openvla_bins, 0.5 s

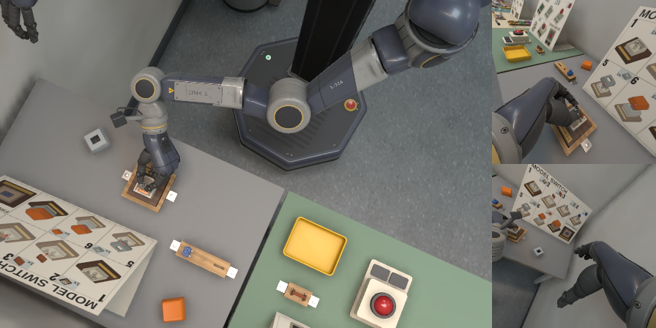R -377 -290 903, 0 18 98, -53 84 -15, 96, tips 15 -12 123, 21 106 124, 4 106 125, -13 107 122, -28 104 102. L -236 44 1104, -50 62 60, -71 -69 13, 1, tips 15 -36 124, 16 -59 126, 7 -44 67, -10 -41 60, -22 -40 54. Base. Camera 1171, 0 -18 -98

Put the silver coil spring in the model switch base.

128 128 128 128 128 128 255 128 128 128 128 128 128 128 128 128 128 128 128 128 128 128 127 128 139 127 128 126 0 128 128 128 128 128 128 128 128 128 128 128 128 128 128 128 128 128 128
